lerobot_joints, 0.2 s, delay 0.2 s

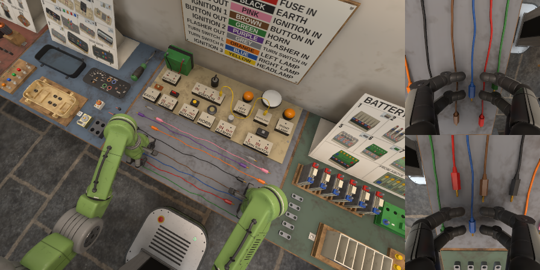R joints 5 -31 73 65 52 -138 45, 436 -228 12, 0 0 -100, 100 4 0, 22, tips 19 -19 131, 18 19 131, -18 20 131, -18 -19 131. L joints 4 -25 60 78 65 -153 63, 420 220 12, -4 0 -100, -100 -3 4, 22, tips 18 19 131, 18 -19 131, -18 -19 131, -18 19 131. Torso joints 723. Base. Camera 359 -88 790, 29 16 -94, 46 -89 -1
{"right_j1.pos": 5.0, "right_j2.pos": -30.7, "right_j3.pos": 73.2, "right_j4.pos": 65.3, "right_j5.pos": 52.3, "right_j6.pos": -137.6, "right_j7.pos": 44.9, "right_grip.pos": 17, "right_thumb_x.pos": 18.7, "right_thumb_y.pos": -18.9, "right_thumb_z.pos": 130.7, "right_index_x.pos": 18.4, "right_index_y.pos": 19.0, "right_index_z.pos": 130.6, "right_middle_x.pos": -18.4, "right_middle_y.pos": 19.5, "right_middle_z.pos": 130.8, "right_ring_x.pos": -18.4, "right_ring_y.pos": -19.3, "right_ring_z.pos": 130.9, "left_j1.pos": 3.9, "left_j2.pos": -25.3, "left_j3.pos": 60.1, "left_j4.pos": 77.9, "left_j5.pos": 64.7, "left_j6.pos": -153.3, "left_j7.pos": 62.6, "left_grip.pos": 18, "left_thumb_x.pos": 18.4, "left_thumb_y.pos": 19.0, "left_thumb_z.pos": 130.8, "left_index_x.pos": 18.4, "left_index_y.pos": -19.1, "left_index_z.pos": 130.6, "left_middle_x.pos": -18.4, "left_middle_y.pos": -19.2, "left_middle_z.pos": 130.7, "left_ring_x.pos": -18.4, "left_ring_y.pos": 19.2, "left_ring_z.pos": 131.0, "t1.pos": 722.9, "forward.pos": 0.0, "left.pos": 0.0, "turn_left.pos": 0.0}

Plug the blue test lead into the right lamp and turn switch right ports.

{"right_j1.pos": 5.0, "right_j2.pos": -30.3, "right_j3.pos": 70.6, "right_j4.pos": 66.0, "right_j5.pos": 50.4, "right_j6.pos": -134.9, "right_j7.pos": 42.5, "right_grip.pos": 17, "right_thumb_x.pos": 18.7, "right_thumb_y.pos": -19.3, "right_thumb_z.pos": 131.4, "right_index_x.pos": 18.4, "right_index_y.pos": 19.6, "right_index_z.pos": 131.0, "right_middle_x.pos": -18.4, "right_middle_y.pos": 20.2, "right_middle_z.pos": 130.8, "right_ring_x.pos": -18.4, "right_ring_y.pos": -19.2, "right_ring_z.pos": 131.0, "left_j1.pos": 3.9, "left_j2.pos": -23.8, "left_j3.pos": 55.9, "left_j4.pos": 79.4, "left_j5.pos": 61.8, "left_j6.pos": -149.9, "left_j7.pos": 59.7, "left_grip.pos": 18, "left_thumb_x.pos": 18.4, "left_thumb_y.pos": 19.3, "left_thumb_z.pos": 131.3, "left_index_x.pos": 18.4, "left_index_y.pos": -19.6, "left_index_z.pos": 131.0, "left_middle_x.pos": -18.4, "left_middle_y.pos": -19.0, "left_middle_z.pos": 130.6, "left_ring_x.pos": -18.4, "left_ring_y.pos": 19.2, "left_ring_z.pos": 131.0, "t1.pos": 723.0, "forward.pos": 0.0, "left.pos": 0.0, "turn_left.pos": 0.0}
